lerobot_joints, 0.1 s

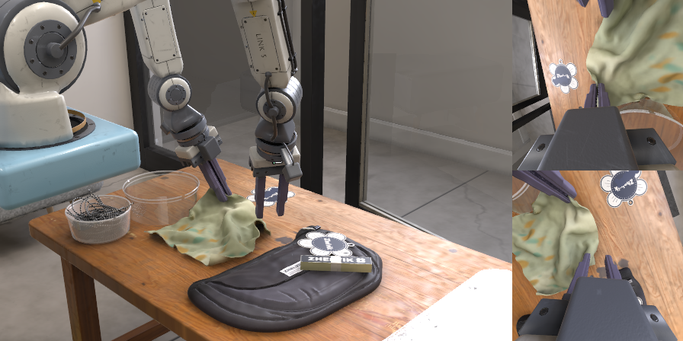R joints -4 64 98 65 16 -118, 749 -89 497, 16 26 -95, 86 -50 0, 28. L joints -17 64 106 -1 -14 -70, 750 42 491, 38 -12 -92, -92 -6 -38, 3. Torso joints 481. Camera -44 -890 1018, 64 68 -36, 72 -69 -2
{"right_j1.pos": -4.3, "right_j2.pos": 64.1, "right_j3.pos": 98.5, "right_j4.pos": 64.8, "right_j5.pos": 16.2, "right_j6.pos": -118.1, "right_grip.pos": 35, "left_j1.pos": -16.7, "left_j2.pos": 64.3, "left_j3.pos": 106.2, "left_j4.pos": -1.3, "left_j5.pos": -14.0, "left_j6.pos": -69.7, "left_grip.pos": 4, "t1.pos": 480.8}

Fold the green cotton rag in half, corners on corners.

{"right_j1.pos": -5.2, "right_j2.pos": 66.5, "right_j3.pos": 97.4, "right_j4.pos": 70.8, "right_j5.pos": 14.9, "right_j6.pos": -121.5, "right_grip.pos": 35, "left_j1.pos": -16.7, "left_j2.pos": 64.3, "left_j3.pos": 106.2, "left_j4.pos": -1.3, "left_j5.pos": -14.0, "left_j6.pos": -69.8, "left_grip.pos": 0, "t1.pos": 480.8}
